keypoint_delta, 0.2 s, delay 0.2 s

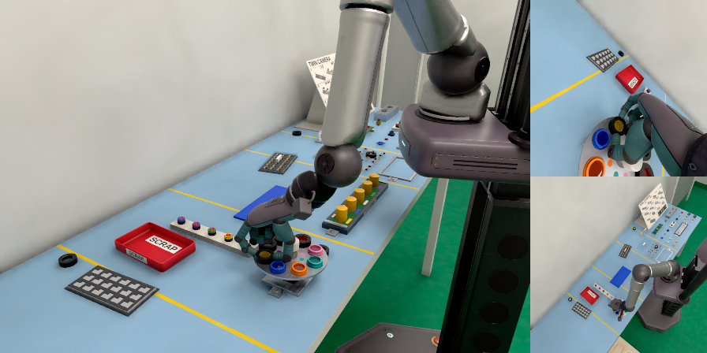R -1 462 664, -3 100 1, -93 -4 36, 17, tips 16 24 108, 19 68 109, 6 45 64, -10 42 57, -22 42 52. Base. Camera 517, 0 41 91, 100 0 0

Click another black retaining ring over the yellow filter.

R500494500486500506514501496t504530483i505473481m500500499r499501499l500500500 B500500500
